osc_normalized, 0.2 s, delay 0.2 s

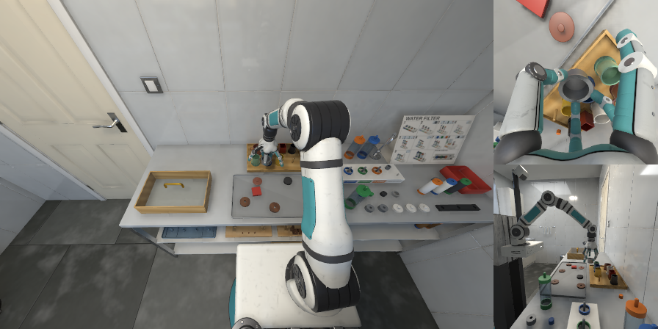R 642 69 122, -1 0 -100, 97 -23 -1, 53, tips 0 -34 146, 91 -29 144, 21 28 146, -21 28 146, -92 -30 144. Base. Camera 20 186 820, 64 -1 -77, -1 -100 0

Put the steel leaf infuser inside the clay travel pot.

[0.256, 0.068, -0.002, -0.004, -0.001, -0.015, 0.52, 0.000, 0.000, 0.000, 0.000, 0.000, 0.000, 0.000, 0.000, 0.000, 0.000, 0.000, 0.000, 0.000, 0.000, 0.000, 0.000, 0.000, 0.000]
